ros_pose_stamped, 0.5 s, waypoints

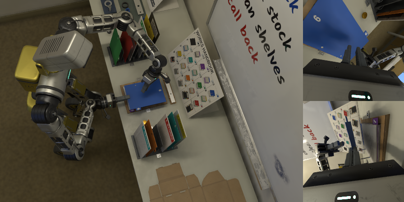R 379 41 79, 91 41 -4, -4 -2 -100, 0. L 466 80 141, -27 -43 -86, -44 -74 50, 15. Base. Camera 501 -643 1916, 1 35 -94, 99 15 6
right_pose: {position: {x: 0.3791, y: 0.0412, z: 0.0792}, orientation: {x: -0.607, y: 0.392, z: -0.375, w: 0.581}}
right_gripper: {position: 0.0004}
left_pose: {position: {x: 0.4659, y: 0.0802, z: 0.1405}, orientation: {x: 0.931, y: -0.256, z: -0.075, w: 0.250}}
left_gripper: {position: 0.0151}
base: {forward: 0.0000, left: 0.0000, turn_left: 0.000}

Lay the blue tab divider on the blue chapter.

right_pose: {position: {x: 0.3700, y: 0.0593, z: 0.0719}, orientation: {x: -0.609, y: 0.389, z: -0.373, w: 0.582}}
left_pose: {position: {x: 0.4683, y: 0.0122, z: 0.1957}, orientation: {x: 0.905, y: -0.327, z: 0.040, w: 0.270}}
base: {forward: -0.0001, left: 0.0000, turn_left: 0.000}
